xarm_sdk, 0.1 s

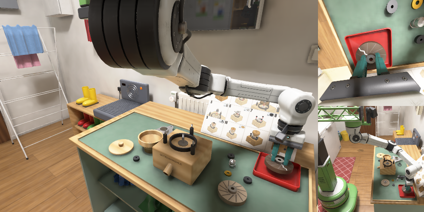R 833 -219 74, 0 0 -100, 0 100 0, 28. Camera 149 -194 516, 73 57 -38, 61 -79 -3
arm.set_servo_cartesian([832.9, -219.3, 74.2, -179.9, -0.1, 180.0])
arm.set_gripper_position(250)

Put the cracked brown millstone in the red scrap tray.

arm.set_servo_cartesian([832.8, -219.0, 52.5, -179.9, -0.1, 179.7])
arm.set_gripper_position(177)
